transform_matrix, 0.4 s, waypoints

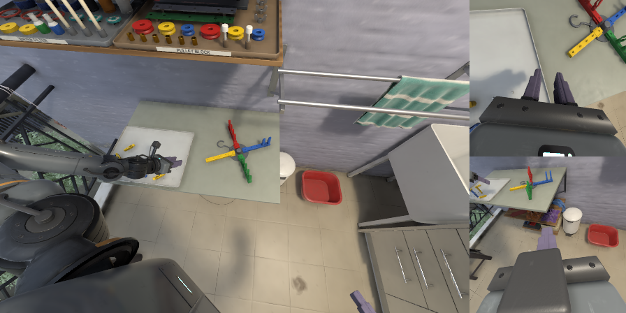R 310 -327 229, 49 76 -43, 84 -55 0, 0. L 282 472 107, 62 2 -78, 14 -99 8, 28. Base. Camera 209 40 807, 35 29 -89, 63 -77 0
right matrix: 0.236 0.838 0.492 0.310 0.360 -0.546 0.757 -0.327 0.903 -0.002 -0.430 0.229; gripper: 0.000
left matrix: 0.770 0.137 0.624 0.282 0.157 -0.987 0.024 0.472 0.619 0.080 -0.781 0.107; gripper: 0.028
base: 0.000 0.000 0.000

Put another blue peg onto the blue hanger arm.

right matrix: 0.236 0.837 0.493 0.309 0.360 -0.546 0.756 -0.327 0.903 -0.002 -0.431 0.229
left matrix: 0.753 0.411 0.514 0.162 0.357 -0.911 0.205 0.548 0.552 0.029 -0.833 0.097
